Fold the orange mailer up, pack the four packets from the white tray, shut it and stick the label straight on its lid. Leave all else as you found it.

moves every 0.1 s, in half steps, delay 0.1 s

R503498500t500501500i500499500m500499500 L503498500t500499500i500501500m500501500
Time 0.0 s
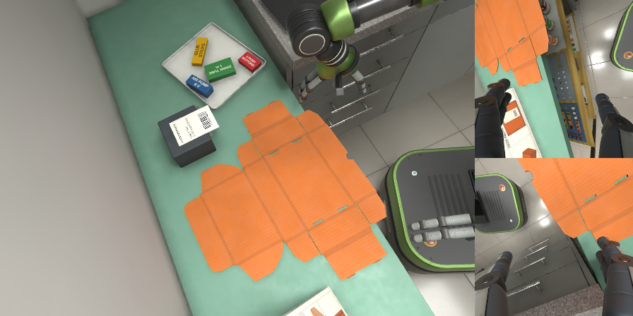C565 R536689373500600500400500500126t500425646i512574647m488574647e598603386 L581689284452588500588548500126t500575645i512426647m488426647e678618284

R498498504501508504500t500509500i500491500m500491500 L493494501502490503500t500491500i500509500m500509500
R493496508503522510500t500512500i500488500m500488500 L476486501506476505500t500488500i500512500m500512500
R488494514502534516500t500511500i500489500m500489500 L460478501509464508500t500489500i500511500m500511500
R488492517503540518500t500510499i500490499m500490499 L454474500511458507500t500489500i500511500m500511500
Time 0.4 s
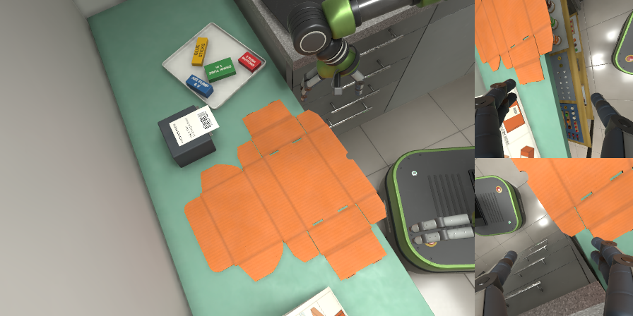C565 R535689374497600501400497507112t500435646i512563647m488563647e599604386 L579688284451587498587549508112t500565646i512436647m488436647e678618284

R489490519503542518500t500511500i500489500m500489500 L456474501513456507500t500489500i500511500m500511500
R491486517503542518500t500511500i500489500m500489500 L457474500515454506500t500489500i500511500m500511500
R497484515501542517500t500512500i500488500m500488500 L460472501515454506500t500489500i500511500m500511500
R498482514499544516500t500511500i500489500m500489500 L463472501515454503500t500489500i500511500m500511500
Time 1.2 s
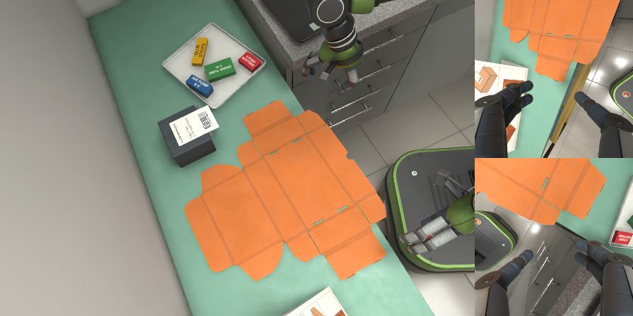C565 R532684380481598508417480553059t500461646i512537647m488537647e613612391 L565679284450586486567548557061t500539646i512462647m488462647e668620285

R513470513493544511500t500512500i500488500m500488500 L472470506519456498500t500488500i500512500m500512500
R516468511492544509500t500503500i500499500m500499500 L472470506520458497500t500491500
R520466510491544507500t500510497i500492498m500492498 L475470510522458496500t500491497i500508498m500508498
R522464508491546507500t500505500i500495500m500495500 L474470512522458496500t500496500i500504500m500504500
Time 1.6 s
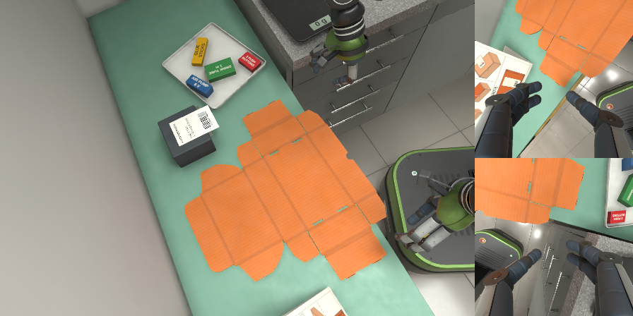C565 R534679382478597509435478572039t500472646i512528647m488528647e620615393 L560674285456588483551540576036t500527646i512474647m488474647e663621285

R523464507489546506500t500509497i500492498m500492498 L475468514522458493500t500492498i500506499m500506499
R526460505488544504500t500518494i500485496m500485496 L478468514522460493500t500484495i500512497m500512497
R528458504485542504500t500503500i500498500m500498500 L479466516524460492500t500496499i500503499m500503499
R532456503484542502500t500508498i500493499m500493499 L482466519525460490500t500505502i500498501m500498501
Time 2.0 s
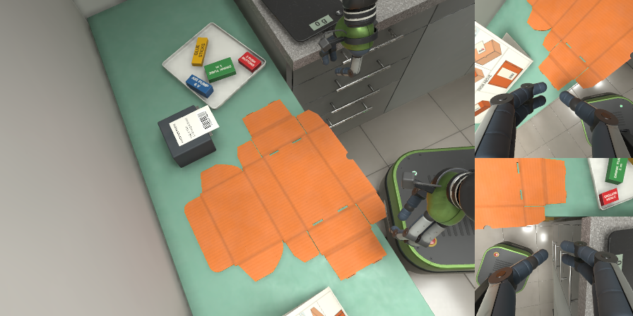C565 R538673383478597509456482588012t500487642i512516644m488516644e628618394 L556670287463592485532528591014t500514642i512483645m488483645e658621284

R536454500484542502500t500490504i500506503m500506503 L483464521526462488500
R538450496481542502500 L484462522526462488500
R541448494480542500500 L484460522527464486500
R542446493479542499500i500503500m500503500 L487460525527464486500
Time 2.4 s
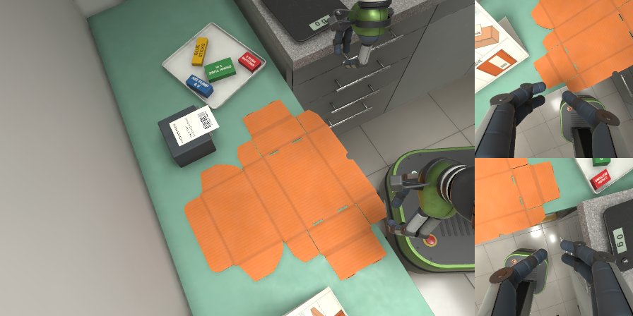C565 R543665383478597505479490597023t500480645i512519647m488519647e636620395 L553664291472596491511512599026t500522645i512479646m488479646e652621284

R535456493482532499500 L489466521523472487500
R522472496
R510488497494508499500 L499490506
hold
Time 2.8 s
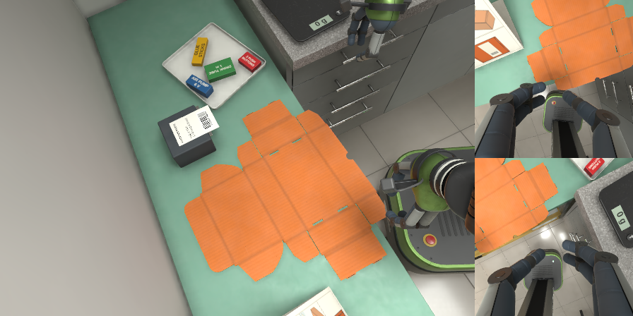C565 R548659381479598499496500600026t500478645i512521646m488521646e644621395 L551659294479598499497500600026t500522645i512479646m488479646e648621284

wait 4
R503498500
R504498502 L503498500
hold
hold
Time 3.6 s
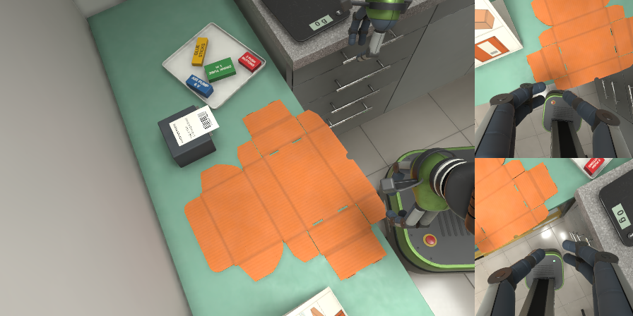C565 R548659381480598499497500600026t500478645i512521646m488521646e644621395 L551659294479598499497500600026t500522645i512479646m488479646e648621284

hold
B501499501
B505494508
B512485520
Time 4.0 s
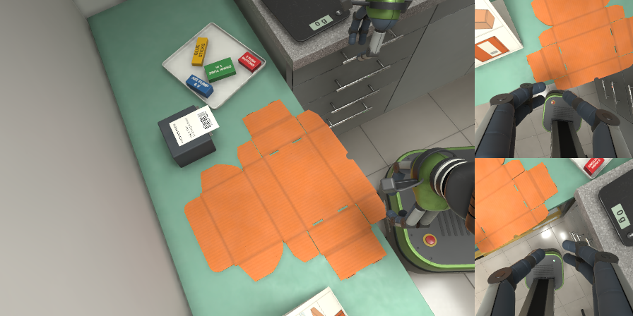C565 R548659381480598499496500600026t500478645i512521646m488521646e644621395 L551659294479598499497500600026t500522645i512479646m488479646e648621284

B521474534
R495502506500500500500 B530465545
B536458554
B540454561
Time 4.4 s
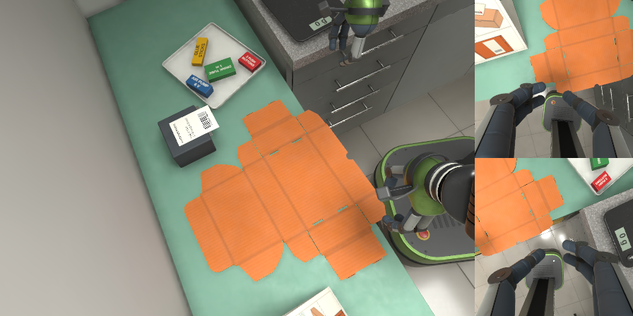C565 R535658379479598497486500599026t500478645i512521646m488521646e631621402 L548658292479598497486500599026t500522645i512479646m488479646e645621291

B542452564
B542453564
B540456561
B535461555
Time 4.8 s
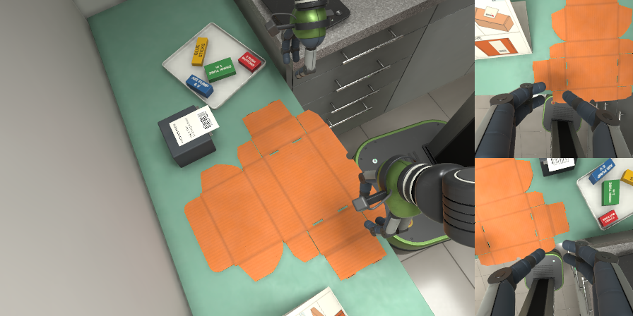C565 R510659372481598493467500595026t500478645i512521646m488521646e602621412 L539659290481598493468500595026t500522645i512479646m488479646e636621306

B529467545
L508498497 B521475533
B513485520
hold
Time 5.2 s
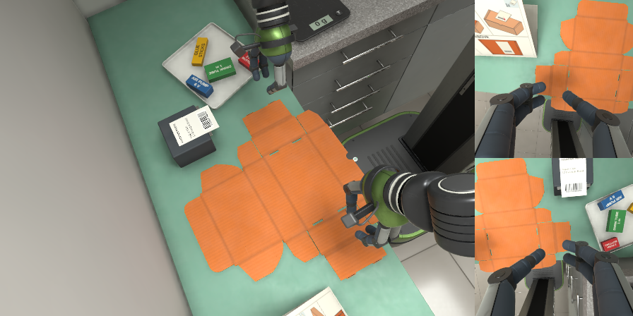C565 R496659365482598491456500590026t500478645i512521646m488521646e580621416 L534659286482598491456500590026t500522645i512479646m488479646e628621316

hold
hold
hold
hold
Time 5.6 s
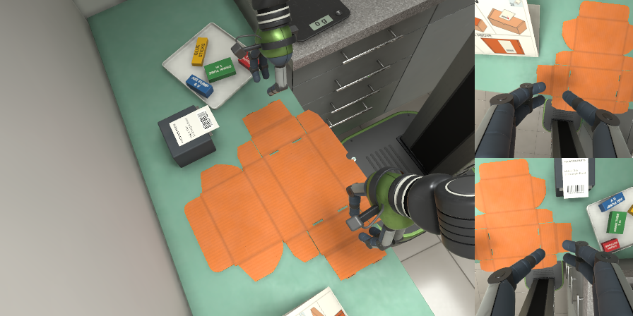C565 R497658364481598491456500590026t500478645i512521646m488521646e578621416 L536658285481598491456500590026t500522645i512479646m488479646e627621316

hold
hold
hold
hold
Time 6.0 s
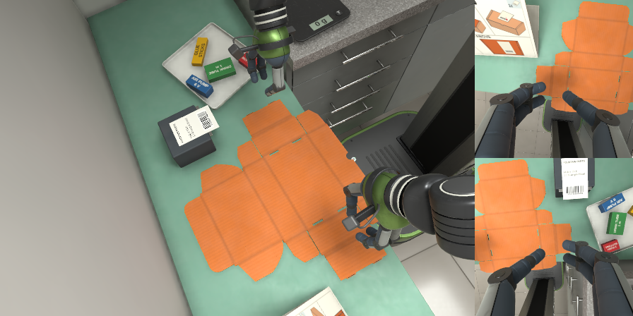C565 R495659364482598491456500590026t500478645i512521646m488521646e577621416 L534659286482598491456500590026t500522645i512479646m488479646e627621316

R506498501
hold
hold
hold
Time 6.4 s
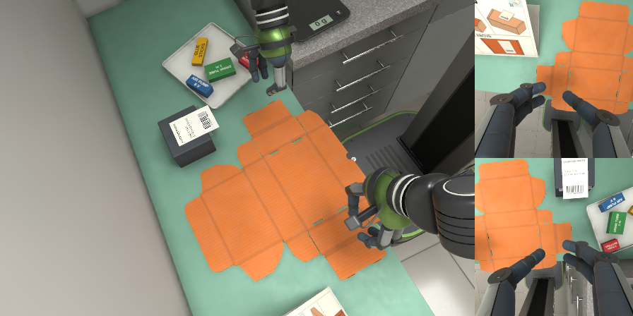C565 R496659364481598491456500590026t500478645i512521646m488521646e577621416 L535659285481598491456500590026t500522645i512479646m488479646e627621316

R501502502 L501500502
R503510500e500512500 L501510502e500512500
R504526502e500528500 L504526502e500528500
R503544500e499544498 L503544500e500544500
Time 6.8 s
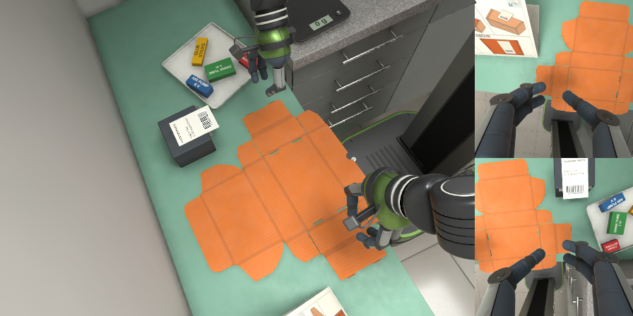C565 R496660364481598491456500590026t500478645i512521646m488521646e578621416 L535660285481598491456500590026t500522645i512479646m488479646e627621316

R501558502e500552500 L503560500e500552500
R500564500e500554500 L500564500e500554500
R501560502e500554500 L501560502e500554500
R503556500e500554500 L501554502e500554500
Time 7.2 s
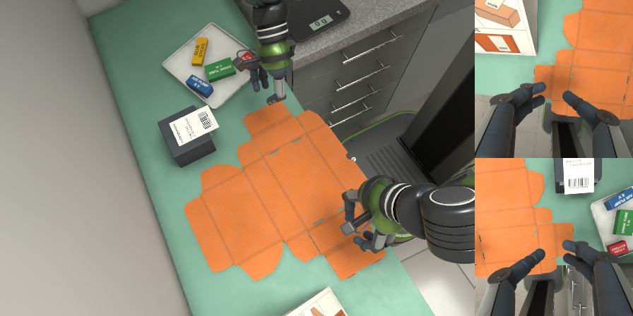C565 R496669364481598491456500590026t500478645i512521646m488521646e578629416 L535669285481598491456500590026t500522645i512479646m488479646e627629316

R503552500e500554500 L503552500e500554500
R503552500e499554498 L503552500e499554498
R501546502e497554500 L503548500e497554500
R501536502e496552498 L501536502e496552498
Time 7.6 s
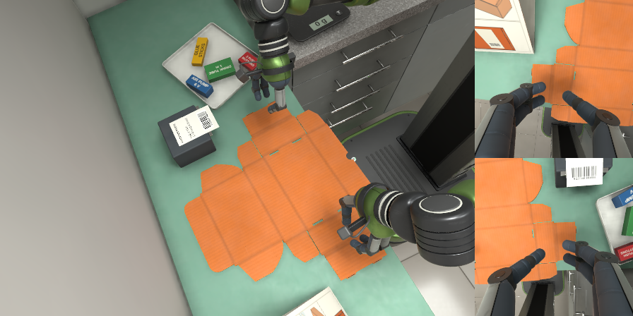C565 R496679364481598491456500590026t500478645i512521646m488521646e578638416 L535678285481598491456500590026t500522645i512479646m488479646e627638316

hold
hold
hold
L503500500
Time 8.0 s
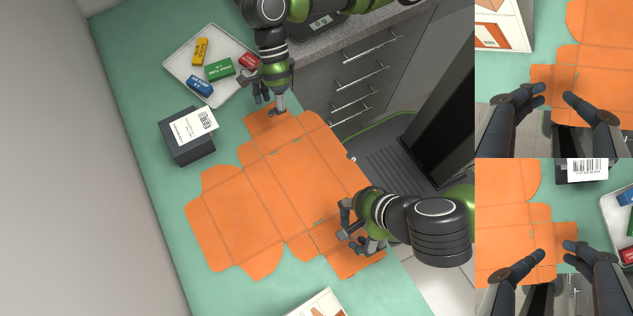C565 R496682364481598491456500590026t500478645i512521646m488521646e577644416 L535682286481598491456500590026t500522645i512479646m488479646e627644316

hold
hold
R489510496492512496500 L489510493508488504500
R477520490485524491500 L477522487518476507500
R466530486479532486500 L470530480525468509500
